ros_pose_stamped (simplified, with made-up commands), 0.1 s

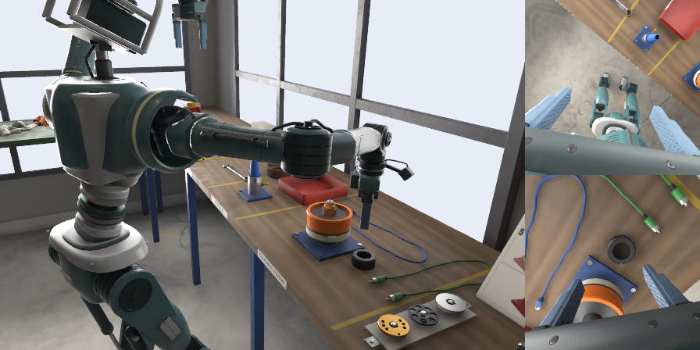R 400 -525 130, 1 1 -100, -91 -41 -1, 82. L 397 124 530, 0 0 -100, 0 -100 0, 110. Base. Camera -443 -896 568, 71 61 -35, 65 -76 0
right_pose: {position: {x: 0.4002, y: -0.5246, z: 0.1297}, orientation: {x: -0.840, y: 0.543, z: 0.000, w: 0.007}}
right_gripper: {position: 0.0822}
left_pose: {position: {x: 0.3972, y: 0.1243, z: 0.5304}, orientation: {x: 1.000, y: 0.001, z: 0.000, w: 0.001}}
left_gripper: {position: 0.1100}
base: {forward: 0.0000, left: 0.0000, turn_left: 0.000}

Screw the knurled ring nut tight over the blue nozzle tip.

right_pose: {position: {x: 0.3974, y: -0.5345, z: 0.0883}, orientation: {x: -0.813, y: 0.582, z: 0.000, w: 0.007}}
left_pose: {position: {x: 0.3974, y: 0.1244, z: 0.5303}, orientation: {x: 1.000, y: 0.001, z: 0.000, w: 0.001}}
base: {forward: 0.0000, left: -0.0002, turn_left: 0.000}
